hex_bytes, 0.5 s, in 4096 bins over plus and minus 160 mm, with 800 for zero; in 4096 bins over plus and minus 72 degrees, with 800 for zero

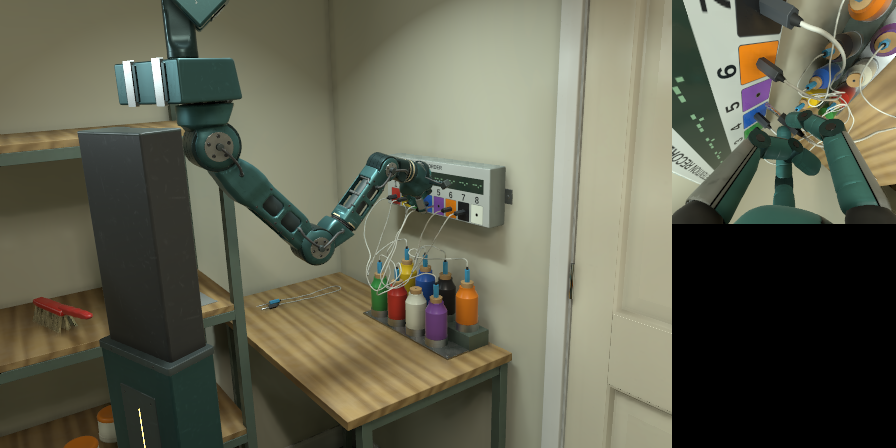R 231 359 1573, 28 75 60, -83 50 -23, 18, tips 0 29 106, 10 6 152, -10 6 152. Base. Camera 755, -1 25 97, 100 5 0

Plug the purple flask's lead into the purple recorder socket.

7FA7F7816800800800FAA800800800800800800800800800800800800
